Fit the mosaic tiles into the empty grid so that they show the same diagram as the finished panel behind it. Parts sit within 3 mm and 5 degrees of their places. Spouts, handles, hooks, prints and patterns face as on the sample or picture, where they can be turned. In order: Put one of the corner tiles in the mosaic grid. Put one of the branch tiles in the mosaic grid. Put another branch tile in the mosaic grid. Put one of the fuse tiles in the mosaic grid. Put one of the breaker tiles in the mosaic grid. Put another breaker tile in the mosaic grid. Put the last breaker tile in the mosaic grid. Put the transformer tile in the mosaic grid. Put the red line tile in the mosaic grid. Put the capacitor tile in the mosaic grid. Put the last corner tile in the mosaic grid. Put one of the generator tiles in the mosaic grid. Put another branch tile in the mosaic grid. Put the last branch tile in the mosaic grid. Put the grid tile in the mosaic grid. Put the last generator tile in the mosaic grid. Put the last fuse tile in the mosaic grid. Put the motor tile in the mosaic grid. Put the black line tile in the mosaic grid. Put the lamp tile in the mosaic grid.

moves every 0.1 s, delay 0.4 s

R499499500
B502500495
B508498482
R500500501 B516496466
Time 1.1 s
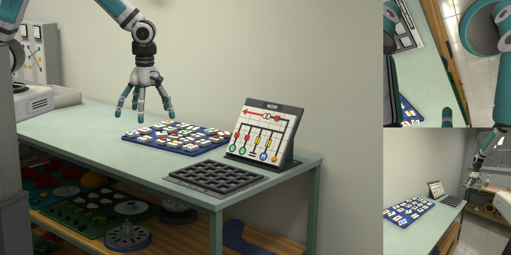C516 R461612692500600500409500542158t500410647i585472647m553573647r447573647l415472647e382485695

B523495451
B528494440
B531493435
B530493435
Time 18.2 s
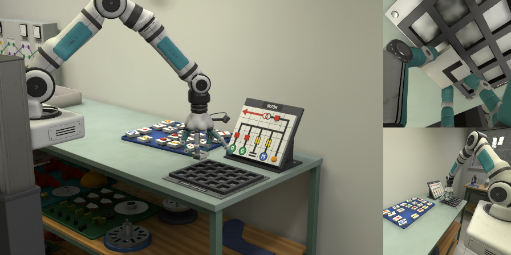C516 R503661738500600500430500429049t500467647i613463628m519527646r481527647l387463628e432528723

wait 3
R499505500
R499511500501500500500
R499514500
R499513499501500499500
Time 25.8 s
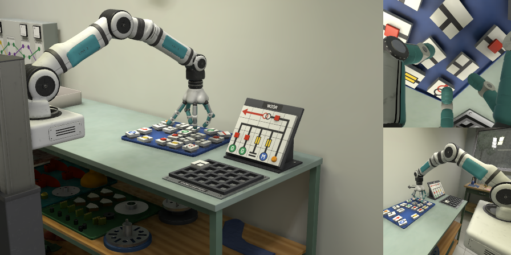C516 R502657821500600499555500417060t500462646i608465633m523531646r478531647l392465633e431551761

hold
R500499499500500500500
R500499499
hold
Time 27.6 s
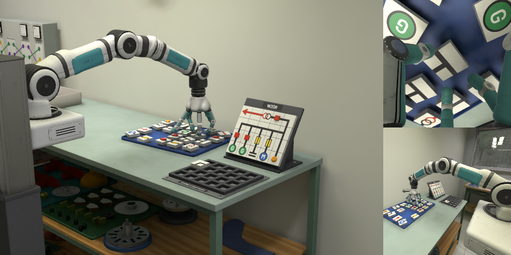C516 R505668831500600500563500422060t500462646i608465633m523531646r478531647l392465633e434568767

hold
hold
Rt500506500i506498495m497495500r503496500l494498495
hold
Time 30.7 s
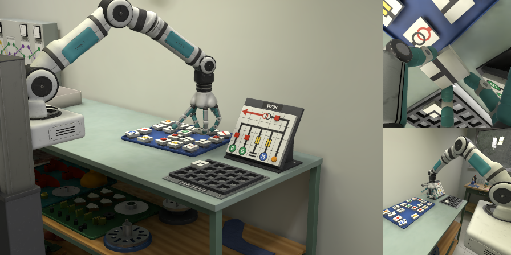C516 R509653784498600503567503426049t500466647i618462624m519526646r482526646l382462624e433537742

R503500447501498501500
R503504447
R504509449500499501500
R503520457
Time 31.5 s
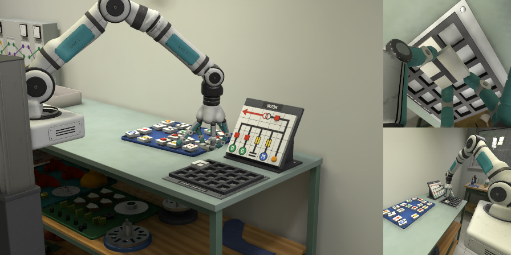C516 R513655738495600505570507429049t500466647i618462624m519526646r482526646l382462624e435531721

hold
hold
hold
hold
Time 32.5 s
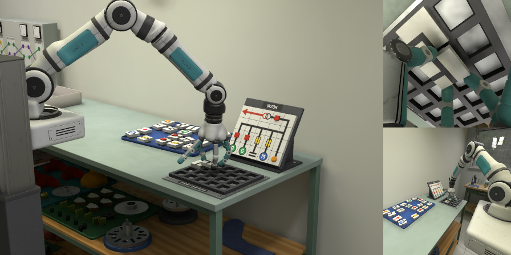C516 R514667729495600505571507430049t500466647i618462624m519526646r482526646l382462624e441537717

hold
R499500499
R499502498501500501500
R499504498
R499505499
hold
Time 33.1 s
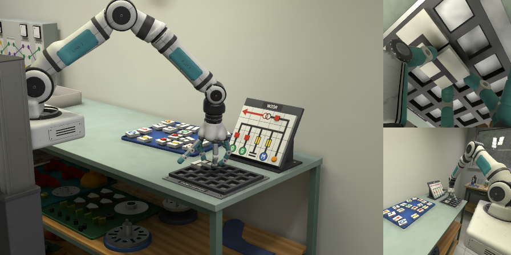C516 R514667730495600505571507430049t500466647i618462624m519526646r482526646l382462624e441537718

Rt500501500i499500500m500501501r499500501l501500500
Rt500502500m501501501r498500501
Rt500503500i500500499r498500501l499500499
Rt500503500
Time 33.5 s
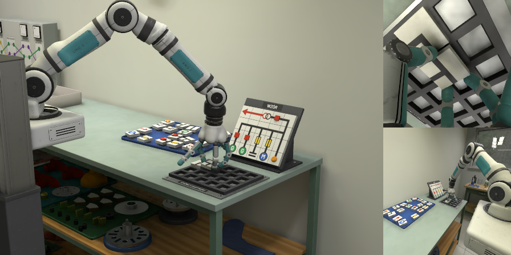C516 R514669729494600506571509430049t500466646i618462624m519526646r482526646l382462624e442538717

Rt500501500i503499497r500499500l498499498
Rt500499500i502499498r500500499
Ri502499498m500500499
Rt500498500m501501500r500501500
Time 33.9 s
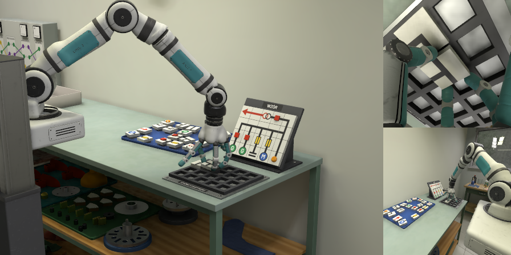C516 R514669729494600506571509430051t500466647i614463628m519528647r481528647l385463627e442538717

Rt500498500r499501500
Rt500496500m502503500r498503500
Rt500492500i499501501m504505500r496505500l501501502
Rt500492500i498501502r497504500l502501503
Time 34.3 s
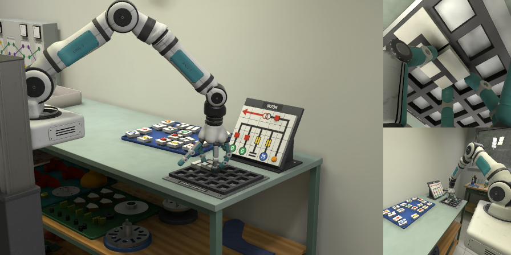C516 R514669729494600506571509430052t500466647i616462626m519528647r480528647l383462625e442538717

Rt500493500i498501502m502502500l503501503
hold
Rr499500500
Rl499500499
Ri499500501
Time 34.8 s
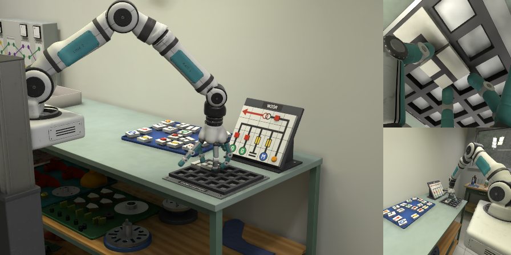C516 R514669729494600506571509430063t500459646i615463627m523532647r477532647l385462627e442539717

Rt500500501
R499497500m499498500r501498500l499500498
R499488499t500504501m497495500r503495500
R500480499t500508500m495492500r505493500
R498483501497500497500t500510500m493491500r506491500
R495493503494500494500t500511500m493490500r507491500
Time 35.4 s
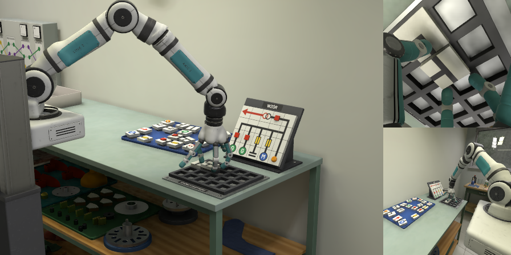C516 R514669729494600506571509430067t500456646i613463629m523533647r476533647l389464631e442539717

R495499504495500495500t500511500m496495500
R497501501t500509499m496495499r504495499
R499501499t500506499r503496499
R500501499t500504498m498496498
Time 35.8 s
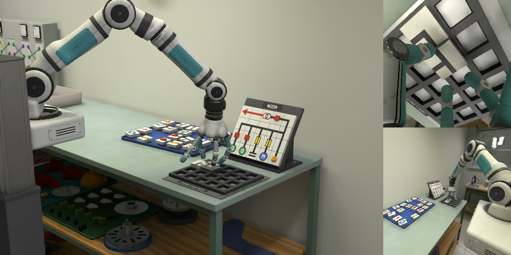C516 R514663729496600505571506430051t500463647i613463629m519526647r481526647l391465633e439535717

R499501500t500511494i496502503m494491495r506491495l498499498
R499501500t500502500i500501500m500499500r500499500l496498496
R499502500t500504499i499501501m498497499r503496498l497499497
R499504500t500509495i497501503m494492495r506492495l499500499
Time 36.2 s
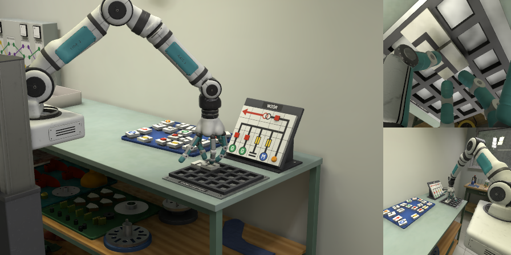C516 R513664730500600500571500430032t500475647i613463629m514519647r486519646l391465633e437533719

R499506500t500496502i501499499m501502502r498503502l496499496
R499508500t500494504i502499498m504505503l496499496
R499512499m505507504l496499497
R498516499t500496503m503505502r497505503l496499496
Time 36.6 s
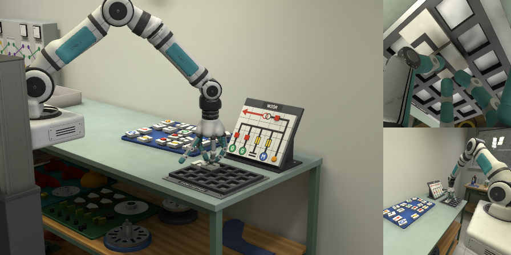C516 R513665730500600500571500430021t500481644i611464630m511515645r489515645l391464633e438534719

R498515499t500496502m503505502r497505502
Rt500494503m503505503r497505503l497499497
Rm504506503r496506503
Rt500493504r496506504
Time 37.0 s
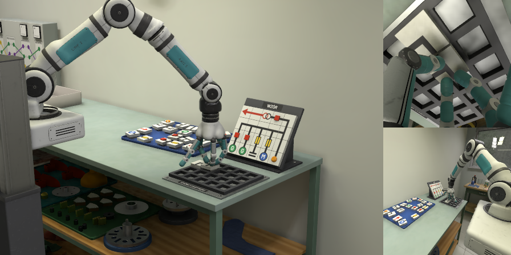C516 R513668730500600500571500430020t500481645i612464630m511514645r489514645l392465633e439535719

R498510499t500489504m506509504r494509504
R498504499t500484505m509513504r491513504
R498494501t500478505m512517504r487518504
R497478507500498500500t500475503m514520502r486520502
R495465517500496500500t500483500
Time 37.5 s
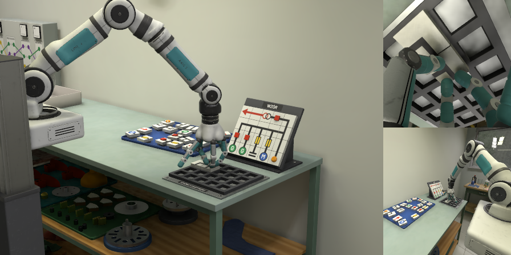C516 R513669730501600500571500430021t500482644i613463629m511515645r489515644l387464629e440536719

R491469531500491500500t500498498m502503499r498502499
R489481542500486500500t500505498m498497499r502497499
R489492544500483500500t500506499
R491496540500482500500
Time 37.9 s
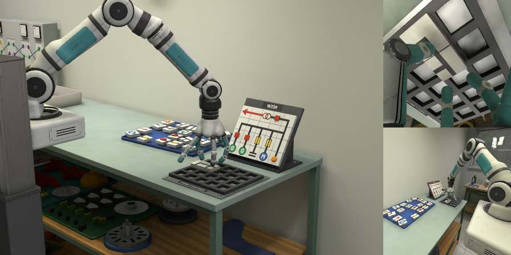C516 R513663732500600500572500431066t500458649i613463629m523533648r476533648l387464629e438534720

R492498536500481500500t500502500
R492499534500481500500r501499500
R491499534501482500500
R491499534501482500500
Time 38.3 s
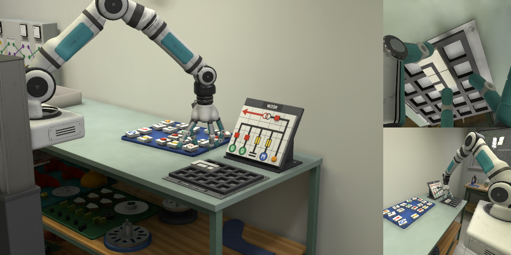C516 R508656750500600500585500448063t500460647i613463629m523532647r477532647l387464629e432529726

R492499534500482500500m500499500
R492500534500482500500
R492500534500482500500
R492499534501482500500
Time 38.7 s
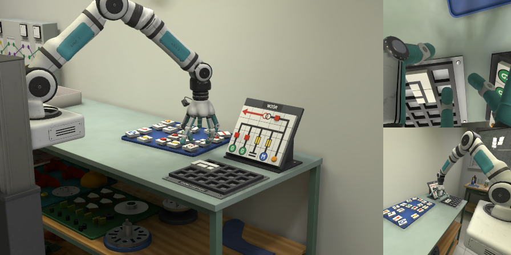C516 R505655765500600500597500474061t500462647i613463629m523532647r477531647l387464629e431530733

R492499533501482500500
R492499533500482500500
R491499534500482500500
R491499535501482500500
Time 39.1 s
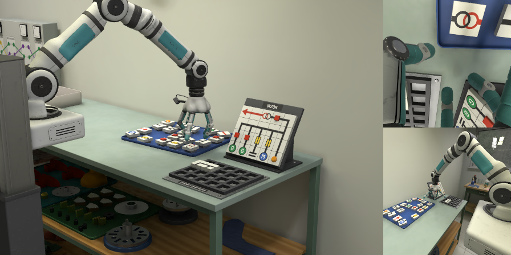C516 R502655780500600500600500502061t500462647i613463629m523531647r478531647l387464629e429532740

R491501538500482500500
R491504541500482500500
R490513542501485500500
R491520538501489500500
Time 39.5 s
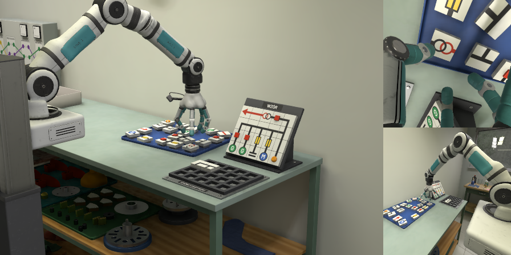C516 R498655796500600500596500529061t500462647i613463629m523531647r478531647l387464629e428535747

R495521523
R498517507500498500500
R500509499
R500502498
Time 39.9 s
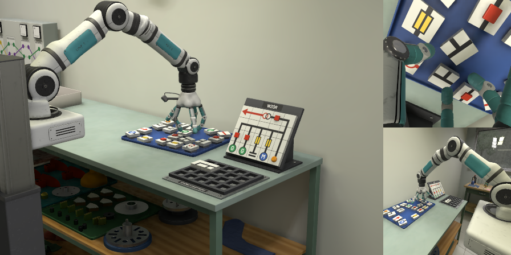C516 R494660814500600500586500551061t500462647i613463629m523531647r478531647l387464629e428541756

hold
hold
hold
hold
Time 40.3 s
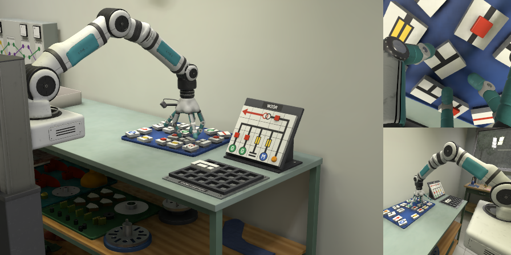C516 R493666818500600499584500554061t500462647i613463629m523531647r478531647l387464629e429548761

R500499498
R500499497
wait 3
R501505499
R501510499501501500500
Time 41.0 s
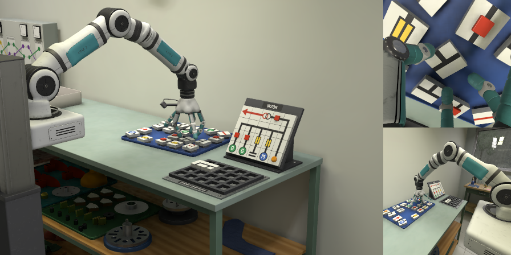C516 R493666817500600500584500554061t500462647i613463629m523531647r478531647l387464629e429548761

R500512499
R500510499
R500507500
R500504499
hold
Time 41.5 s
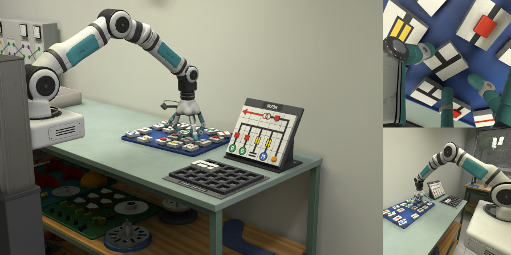C516 R494668817500600500584500554061t500462647i613463629m523531647r478531647l387464629e430549761

hold
hold
Rt500506500i499500500m496495500r503495500l500500499
hold
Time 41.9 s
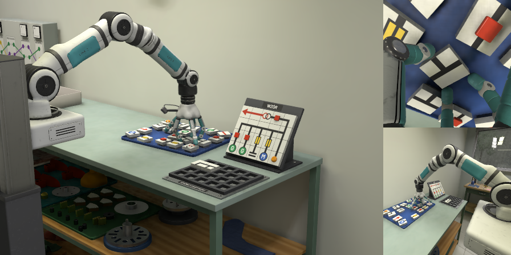C516 R494672818500600500585500553061t500462647i613463629m523531647r478531647l387464629e431551762

Rt500504500l501500500
Rt500502500r502498500
Rt500503499m498497499r503497499
Rt500505498m497496498r503496498
Rt500506498m497495498r503495498
